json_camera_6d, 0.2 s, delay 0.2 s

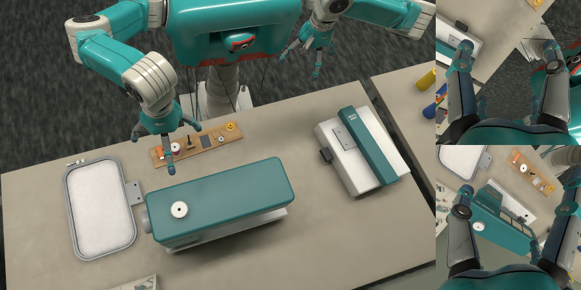R -116 -27 708, -2 38 93, 98 -17 9, 126, tips 0 -73 123, 96 0 108, 0 72 123, -96 0 108. L 251 -252 881, -2 38 93, -98 17 -9, 126, tips 0 73 123, 73 0 123, 0 -73 123, -73 0 123. Base. Camera 1066, 2 -37 -93
{"right": {"position": [-0.116, -0.027, 0.708], "rotation": [-0.193, -0.910, 0.367, 0.981, -0.170, 0.095], "gripper": 0.126, "thumb": [0.000, -0.073, 0.123], "index": [0.096, 0.000, 0.108], "middle": [0.000, 0.072, 0.123], "ring": [-0.096, 0.000, 0.108]}, "left": {"position": [0.251, -0.252, 0.881], "rotation": [0.192, 0.911, -0.365, -0.981, 0.169, -0.095], "gripper": 0.126, "thumb": [0.000, 0.073, 0.123], "index": [0.073, 0.000, 0.123], "middle": [0.000, -0.073, 0.123], "ring": [-0.073, 0.000, 0.123]}, "base": [0.000, 0.000, 0.000]}

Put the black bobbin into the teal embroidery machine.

{"right": {"position": [-0.119, -0.021, 0.709], "rotation": [-0.192, -0.913, 0.361, 0.981, -0.169, 0.093], "gripper": 0.126, "thumb": [0.000, -0.073, 0.123], "index": [0.097, 0.000, 0.109], "middle": [0.000, 0.072, 0.123], "ring": [-0.097, 0.000, 0.109]}, "left": {"position": [0.249, -0.247, 0.880], "rotation": [0.192, 0.913, -0.361, -0.981, 0.169, -0.093], "gripper": 0.126, "thumb": [0.000, 0.073, 0.123], "index": [0.073, 0.000, 0.123], "middle": [0.000, -0.073, 0.123], "ring": [-0.073, 0.000, 0.123]}, "base": [0.055, 0.003, -0.058]}
